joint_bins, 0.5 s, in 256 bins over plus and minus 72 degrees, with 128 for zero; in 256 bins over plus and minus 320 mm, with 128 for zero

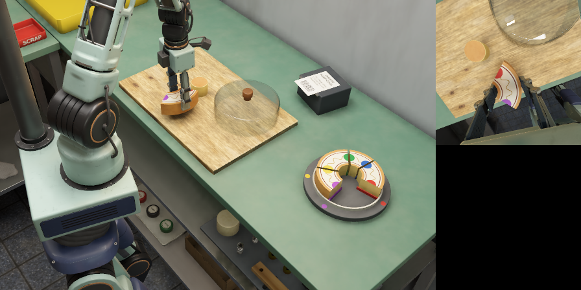R joints -34 28 12 122 -11 31 45, 321 285 82, 1 0 -100, 16 -99 0, 58. Torso joints 426. Base. Camera -21 -823 1054, 27 65 -71, 93 -37 1

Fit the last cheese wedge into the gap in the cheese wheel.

151 113 127 128 136 142 105 96 128 128 128 128
